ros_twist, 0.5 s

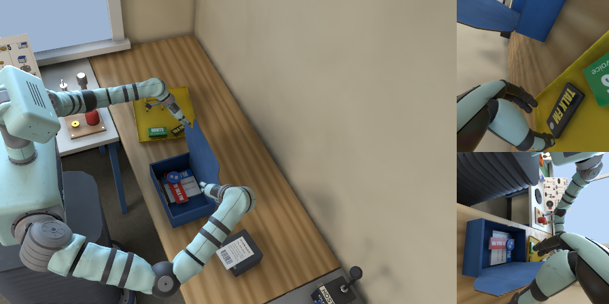R 543 -117 275, 34 32 -88, -70 72 0, 81, tips 13 -10 103, 18 89 104, 3 90 105. L 563 399 47, 40 13 -91, -42 91 -6, 45, tips 13 -10 105, 18 -68 105, 3 -68 105. Base. Camera 258 -706 1376, 27 54 -80, 95 -30 12

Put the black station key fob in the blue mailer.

right_twist: {linear: {x: 0.000, y: -0.001, z: 0.000}, angular: {x: 0.00, y: 0.00, z: 0.00}}
right_gripper: {position: 0.081}
right_thumb: {thumb_x: 0.000, thumb_y: 0.000, thumb_z: 0.000}
right_index: {index_x: 0.000, index_y: 0.000, index_z: 0.000}
right_middle: {middle_x: 0.000, middle_y: 0.000, middle_z: 0.000}
left_twist: {linear: {x: -0.002, y: 0.002, z: -0.057}, angular: {x: 0.00, y: 0.00, z: 0.02}}
left_gripper: {position: 0.046}
left_thumb: {thumb_x: 0.000, thumb_y: 0.000, thumb_z: 0.000}
left_index: {index_x: 0.000, index_y: 0.000, index_z: 0.000}
left_middle: {middle_x: 0.000, middle_y: 0.000, middle_z: 0.000}
cmd_vel: {linear: {x: 0.000, y: 0.000}, angular: {z: 0.000}}
